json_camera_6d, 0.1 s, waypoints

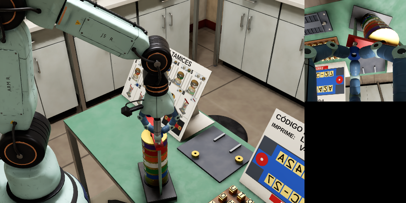R 19 92 960, 4 81 58, 6 -59 81, 17, tips 0 -18 133, 14 7 132, -14 7 132. Base. Camera 922, -4 -80 -59
{"arm": {"position": [0.019, 0.092, 0.960], "rotation": [-0.997, 0.001, 0.071, 0.057, -0.585, 0.809], "gripper": 0.017, "thumb": [0.000, -0.018, 0.133], "index": [0.014, 0.007, 0.132], "middle": [-0.014, 0.007, 0.132]}, "base": [0.000, 0.000, 0.000]}

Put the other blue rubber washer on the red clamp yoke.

{"arm": {"position": [0.018, 0.097, 0.965], "rotation": [-0.997, 0.002, 0.072, 0.057, -0.586, 0.808], "gripper": 0.003, "thumb": [0.000, -0.014, 0.131], "index": [0.010, 0.005, 0.130], "middle": [-0.010, 0.004, 0.130]}, "base": [0.000, 0.000, 0.000]}
